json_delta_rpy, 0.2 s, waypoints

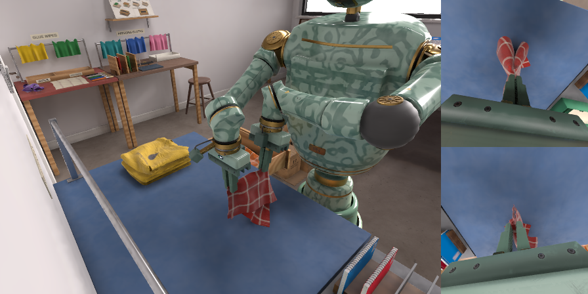R 497 -56 931, -6 0 -100, -3 -100 0, 10. L 364 -53 929, 18 -1 -98, 4 100 0, 2. Base. Camera 882 353 1376, -57 -66 -50, -74 67 -4

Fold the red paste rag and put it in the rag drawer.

{"right": {"position": {"x": 12.0, "y": 0.4, "z": 0.7}, "rotation": {"roll": 0.0, "pitch": -0.2, "yaw": 0.1}, "grip": 0.04}, "left": {"position": {"x": 11.1, "y": -0.3, "z": 0.6}, "rotation": {"roll": 0.0, "pitch": -0.1, "yaw": 0.0}, "grip": 0.00}, "base": {"forward": -10.1, "left": 0.2, "turn_left": 0.0}}
